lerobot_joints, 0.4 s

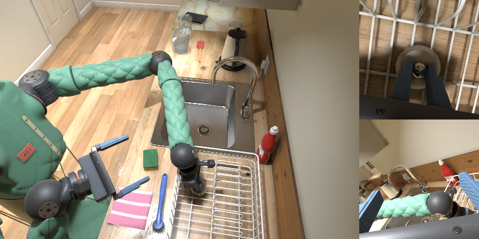R joints 56 39 -17 136 -122 68 51, 649 -143 604, 74 67 -7, 60 -70 -38, 110. L joints 94 28 -95 102 75 -80 -108, 819 -5 220, 31 -2 -95, -6 -100 0, 19. Torso joints 622. Camera 819 -440 1130, -11 64 -76, 99 16 -1
{"right_j1.pos": 56.0, "right_j2.pos": 39.5, "right_j3.pos": -17.0, "right_j4.pos": 136.4, "right_j5.pos": -122.5, "right_j6.pos": 68.3, "right_j7.pos": 50.7, "right_grip.pos": 100, "left_j1.pos": 93.6, "left_j2.pos": 28.2, "left_j3.pos": -95.3, "left_j4.pos": 101.5, "left_j5.pos": 74.6, "left_j6.pos": -79.8, "left_j7.pos": -107.8, "left_grip.pos": 17, "t1.pos": 621.6}

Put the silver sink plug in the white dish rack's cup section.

{"right_j1.pos": 56.1, "right_j2.pos": 39.5, "right_j3.pos": -17.0, "right_j4.pos": 136.4, "right_j5.pos": -122.5, "right_j6.pos": 68.4, "right_j7.pos": 50.7, "right_grip.pos": 100, "left_j1.pos": 93.6, "left_j2.pos": 28.2, "left_j3.pos": -95.3, "left_j4.pos": 101.6, "left_j5.pos": 74.6, "left_j6.pos": -79.9, "left_j7.pos": -107.8, "left_grip.pos": 46, "t1.pos": 621.5}
